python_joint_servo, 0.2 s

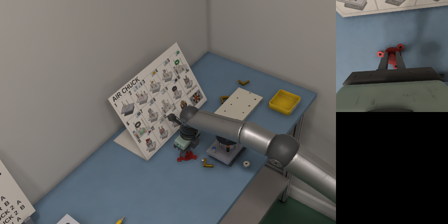R joints -32 58 -19 50 18 64 -4, 712 295 20, 16 6 -98, 35 -94 0, 20. Torso joints 434. Base. Camera -197 790 1256, 64 -31 -70, -51 -85 -9
arm.servo_j([-0.552, 1.016, -0.331, 0.871, 0.308, 1.118, -0.077])
arm.gripper.move(0.020)
torso.move(0.434)
base.move(0.000, 0.000, 0.000)

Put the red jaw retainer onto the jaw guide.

arm.servo_j([-0.552, 1.010, -0.332, 0.865, 0.306, 1.129, -0.075])
arm.gripper.move(0.010)
